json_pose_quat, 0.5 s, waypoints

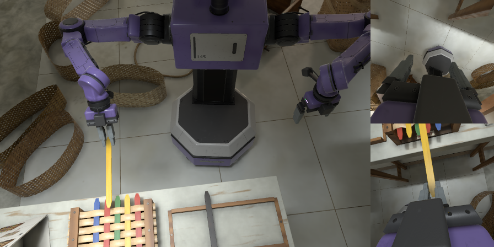R 500 -357 886, 57 10 -82, 17 -99 0, 17. L 388 311 899, 0 0 -100, 30 -95 0, 94. Base. Camera 938 -30 1835, -47 -7 -88, -6 100 -5
{"right": {"position": [0.500, -0.357, 0.886], "rotation": [0.027, -0.949, -0.080, -0.302], "gripper": 0.017}, "left": {"position": [0.388, 0.311, 0.899], "rotation": [0.001, 0.989, 0.150, -0.001], "gripper": 0.094}, "base": [0.000, 0.000, 0.000]}

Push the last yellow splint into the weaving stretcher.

{"right": {"position": [0.491, -0.437, 0.863], "rotation": [0.023, -0.951, -0.078, -0.299], "gripper": 0.000}, "left": {"rotation": [0.000, 0.989, 0.150, -0.001]}}
